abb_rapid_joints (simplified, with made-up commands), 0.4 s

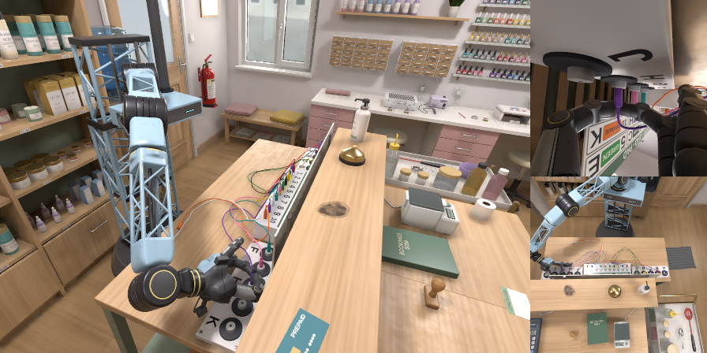R joints 33 84 -9 39 69 90 142, 884 -305 58, 33 84 -44, -93 36 -1, 0, tips 0 -14 156, 30 105 172, 0 9 158, -30 108 170. Torso joints 595. Camera 1167 -727 682, -46 72 -52, 83 56 4
MoveAbsJ [33.2,84.2,-9.1,39.3,69.1,90.2,141.9], v10, fine, tool0;
g_MoveTo 0.0;
Set_thumb [0.0,-13.9,155.9];
Set_index [30.3,105.0,172.1];
Set_middle [0.0,8.9,157.8];
Set_ring [-30.3,108.1,170.3];
Set_torso [594.9];

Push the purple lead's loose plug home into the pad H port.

MoveAbsJ [33.4,84.6,-8.9,39.1,69.1,90.4,142.2], v20, fine, tool0;
Set_thumb [0.0,-2.9,149.6];
Set_middle [0.0,-9.5,146.7];
Set_ring [-30.3,108.4,170.3];
Set_torso [594.0];
